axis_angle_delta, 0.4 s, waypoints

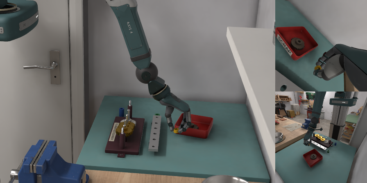R 671 12 59, 1 0 -100, 100 0 1, 12, tips 15 30 124, 22 56 125, 4 58 125. Camera 639 -1455 775, -7 93 -37, 100 9 3

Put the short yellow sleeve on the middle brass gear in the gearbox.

position: -7.2 0.1 4.5; rotation: -0.43 0.85 -0.30 0.2; gripper: 0.0; thumb: 0.2 1.4 -0.4; index: -0.1 -0.9 -0.3; middle: 0.0 -0.5 -0.2
